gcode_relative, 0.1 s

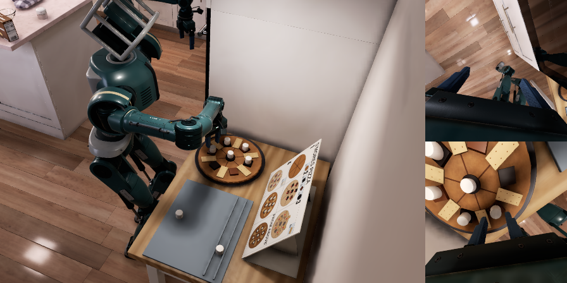R 397 -64 76, -1 0 -100, -74 -68 1, 39. L 221 444 265, 1 0 -100, 52 -85 0, 110. Base. Camera 459 -1181 1176, -4 71 -70, 100 8 3

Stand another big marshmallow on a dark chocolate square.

T1 G91 G1 X-1.4 Y-4.6 Z0.8
